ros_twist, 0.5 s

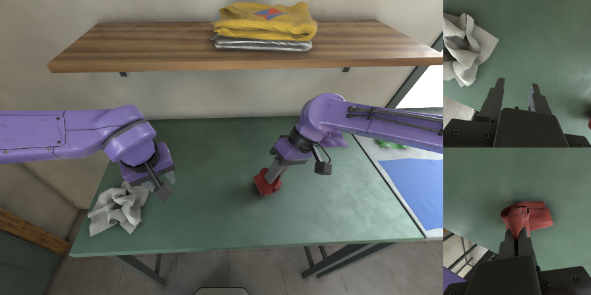R 425 -139 69, -16 37 -92, 37 -84 -40, 9. L 392 152 101, 19 -1 -98, 42 -90 9, 40. Base. Head 0 48. Camera 129 0 518, 67 0 -74, 0 -100 0

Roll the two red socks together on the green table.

right_twist: {linear: {x: 0.002, y: -0.005, z: -0.025}, angular: {x: 0.45, y: 0.21, z: 0.01}}
right_gripper: {position: 0.008}
left_twist: {linear: {x: 0.000, y: 0.000, z: 0.000}, angular: {x: 0.00, y: 0.00, z: 0.00}}
left_gripper: {position: 0.040}
cmd_vel: {linear: {x: 0.000, y: 0.000}, angular: {z: 0.000}}
head: {pan: 0.00, tilt: 0.00}
